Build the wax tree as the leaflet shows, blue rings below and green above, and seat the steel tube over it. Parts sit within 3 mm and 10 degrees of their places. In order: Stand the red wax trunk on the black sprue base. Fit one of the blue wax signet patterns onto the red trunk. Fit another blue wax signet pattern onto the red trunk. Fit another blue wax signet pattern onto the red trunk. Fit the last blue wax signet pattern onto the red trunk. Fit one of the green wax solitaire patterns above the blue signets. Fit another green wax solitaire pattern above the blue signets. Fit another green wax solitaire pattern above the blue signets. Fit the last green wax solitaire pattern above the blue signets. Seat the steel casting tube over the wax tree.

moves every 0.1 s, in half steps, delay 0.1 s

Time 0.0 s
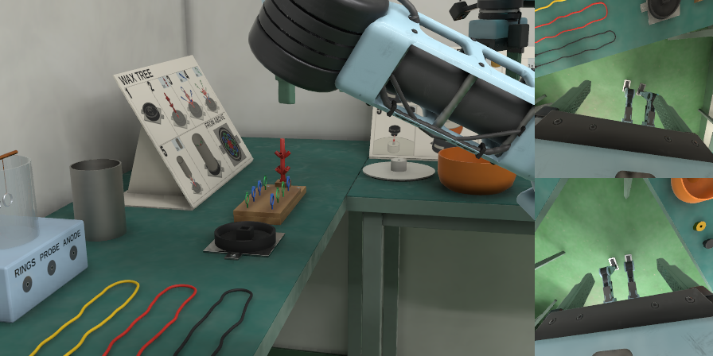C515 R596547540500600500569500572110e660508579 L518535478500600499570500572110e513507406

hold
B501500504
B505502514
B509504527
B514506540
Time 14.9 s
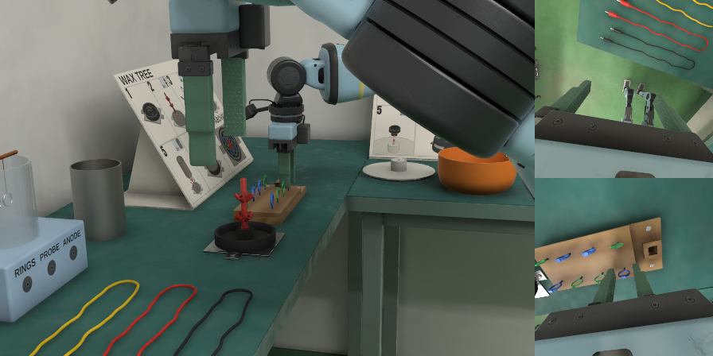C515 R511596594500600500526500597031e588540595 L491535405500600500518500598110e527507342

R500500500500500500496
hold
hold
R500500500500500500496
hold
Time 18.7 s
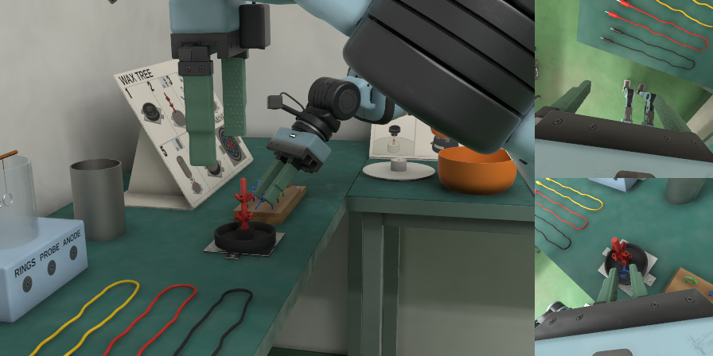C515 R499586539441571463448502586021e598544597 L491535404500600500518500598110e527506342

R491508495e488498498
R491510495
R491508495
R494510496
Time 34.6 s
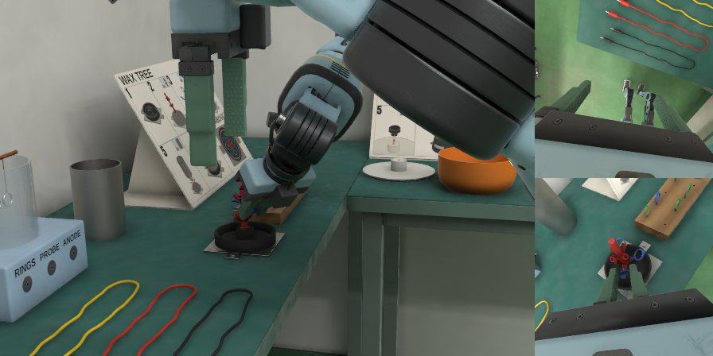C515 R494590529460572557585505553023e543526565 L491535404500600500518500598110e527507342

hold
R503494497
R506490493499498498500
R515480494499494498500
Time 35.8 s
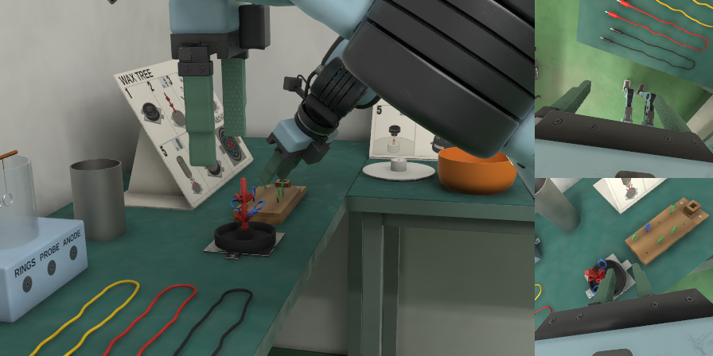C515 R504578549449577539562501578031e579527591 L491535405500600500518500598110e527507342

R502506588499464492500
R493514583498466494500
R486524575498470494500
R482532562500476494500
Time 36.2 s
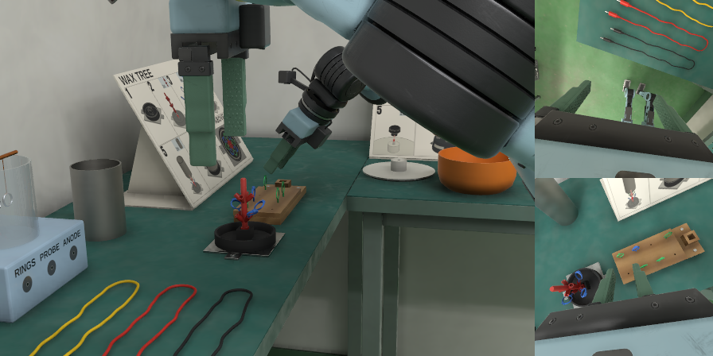C515 R503580567445580523540500592031e598536597 L491535405500600500518500598110e527507342

R479534543500482496500
R482528525499486498500
R488522514
R494512507500498500500
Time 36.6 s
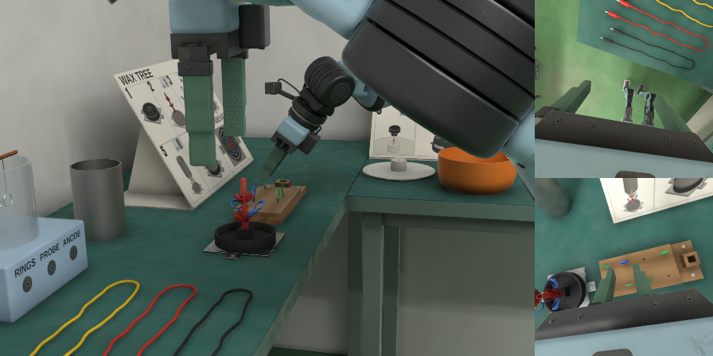C515 R499586575445582516528500596031e600538597 L491535404500600500518500598110e527507342

hold
hold
hold
R492506501500498500500
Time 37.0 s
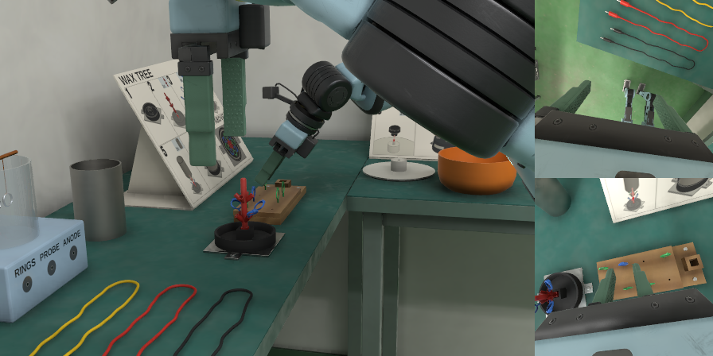C515 R498588576445582515527500596031e599538597 L491535404500600500518500598110e527507342

R486516502
R482526503
R480528504
R483524505
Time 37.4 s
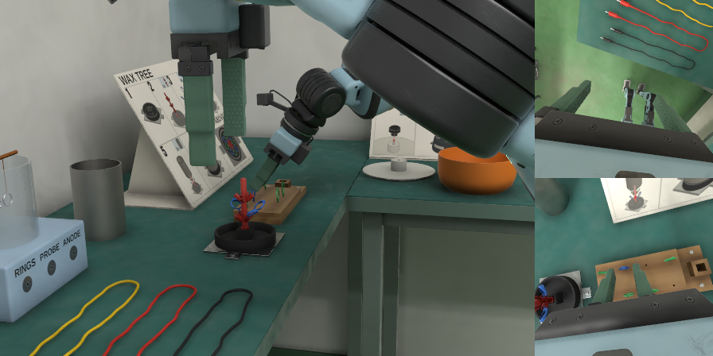C515 R495592576445582515526500597031e596538597 L491535405500600500518500598110e527507342

R488518503
R494510502
hold
hold
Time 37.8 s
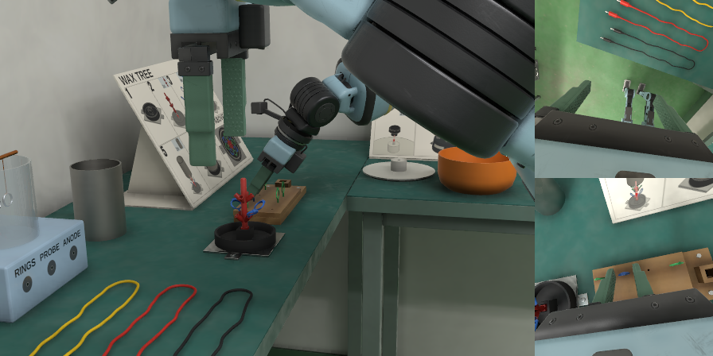C515 R493595577445582515526500597031e594538596 L491535405500600500518500598110e527507342

R500500500500500500496
hold
R500500500500500500496
R500500500500500500496
R500500500500500500496
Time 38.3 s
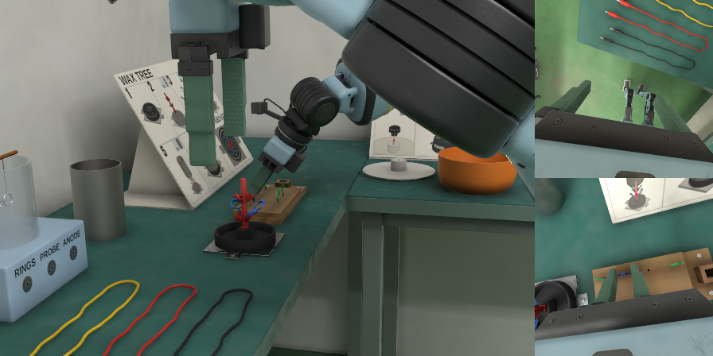C515 R493595577445582515526500597025e594538596 L491535405500600500518500598110e527507342

R500500500500500500496
hold
hold
R500500500500500500496
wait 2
R500492500
R499482498
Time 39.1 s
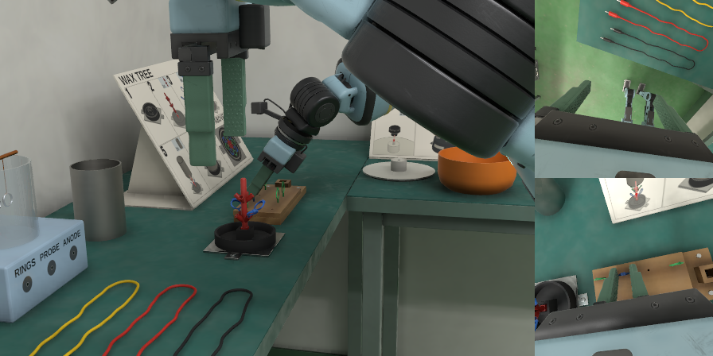C515 R493595577445582515526500597021e594538596 L491535404500600500518500598110e527507342

R497464493501496497500
R494450485501492491500
R488442466501484482500
R481442445503478475500e438452480
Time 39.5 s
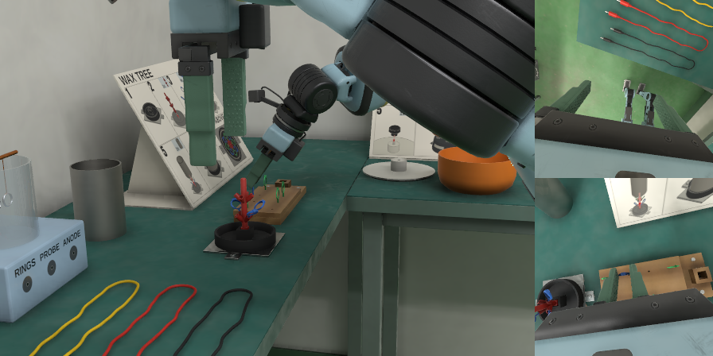C515 R492586575448584513522499598021e590535595 L491535405500600500518500598110e527507342

R475452428504472468500
R473462420504468464500
R474476416503468460500
R473484414503466460500e399462438
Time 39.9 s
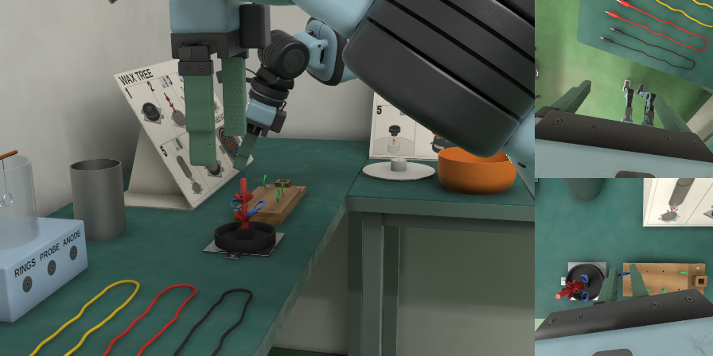C515 R487576558468595506498494600021e571524587 L491535404500600500518500598110e527507342

R474492411504466462500e401466429
R477500412504466462500
R481516417502468462500
R486530426501472467500
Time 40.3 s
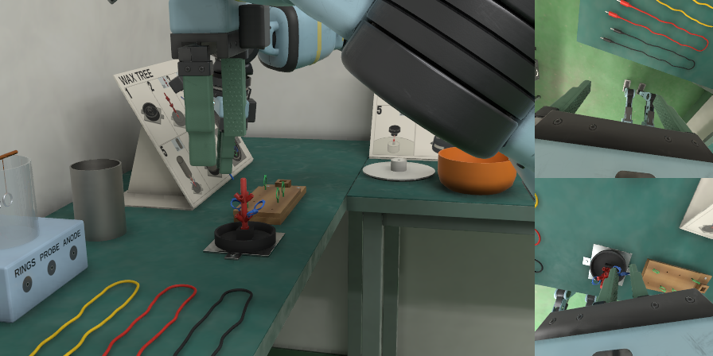C515 R482576539497600503470496595021e549520570 L491535404500600500518500598110e527507342

R496542448503476475500
R505544470501482482500
R508534488500490489500
R506522498501494493500e494502492
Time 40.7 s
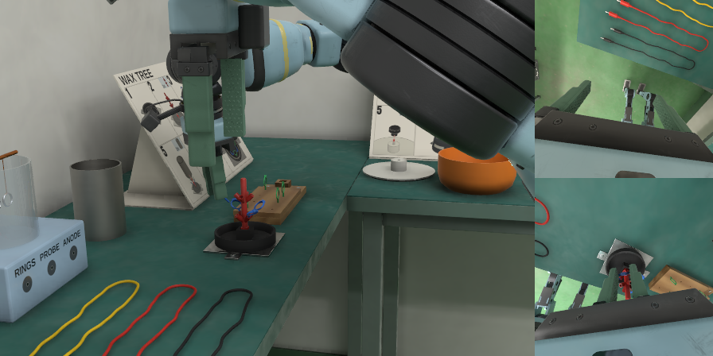C515 R481583529514599505456502590021e541524562 L491535404500600500518500598110e527507342

R503510501501498497500e498498496
hold
hold
hold
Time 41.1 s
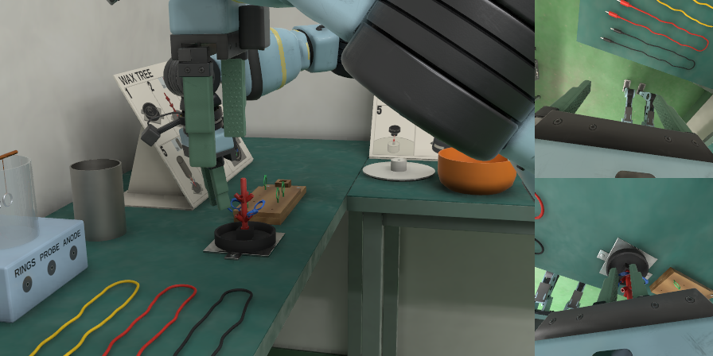C515 R482586529517598506453503588021e541524561 L491535404500600500518500598110e527507342

R503504501499498498500
R504506500500498496500
R508508503500498496500
R509510505500498496500
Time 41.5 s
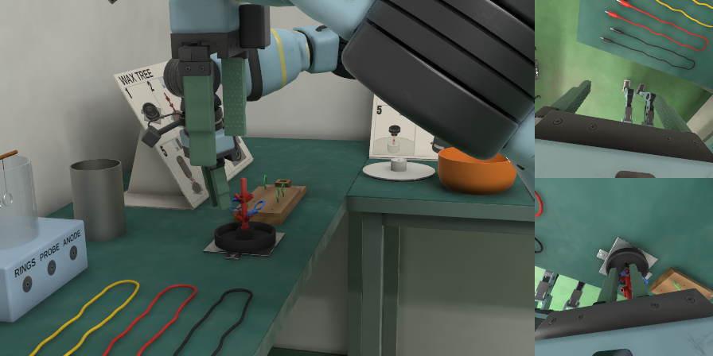C515 R482587529518598506453504588021e540525561 L491535405500600500518500598110e527507342

R509510505499498498500
R508510503
R508510503
R509510505
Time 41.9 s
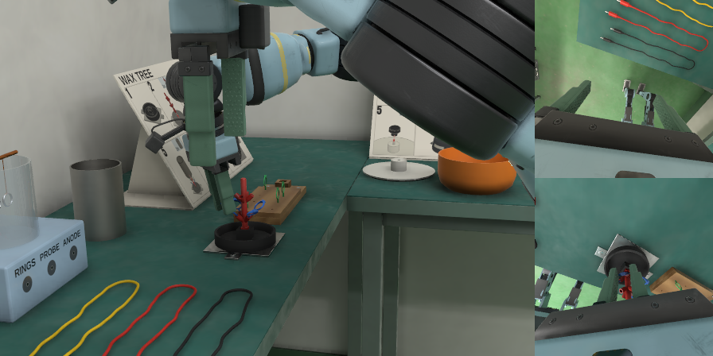C515 R484589530519598506452505587021e541526563 L491535405500600500518500598110e527507342

R508508503
R505504502
R503504503
hold
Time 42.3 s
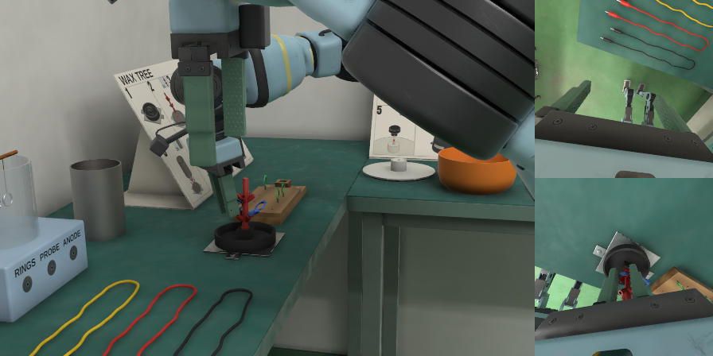C515 R486590530519598506451504587021e542526564 L491535404500600500518500598110e527507342

hold
hold
R503506501501500497510
hold
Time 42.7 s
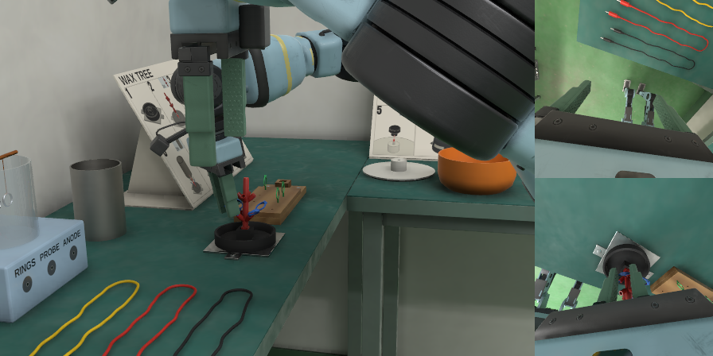C515 R486590531519598506452504587021e542526564 L491535404500600500518500598110e527507342

R500504500500500500500
R500498500
R500492500
R497484499
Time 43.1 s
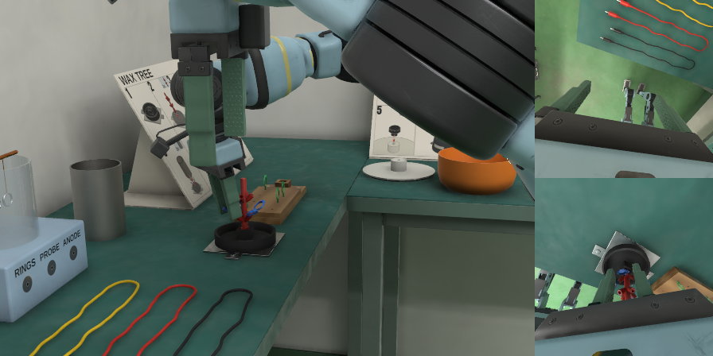C515 R486591531520598506452504587031e542527564 L491535405500600500518500598110e527507342

R494466500500504504500
R493444505498512512500e516466508
R500430520498518520500e538460530
R511428537499524529500
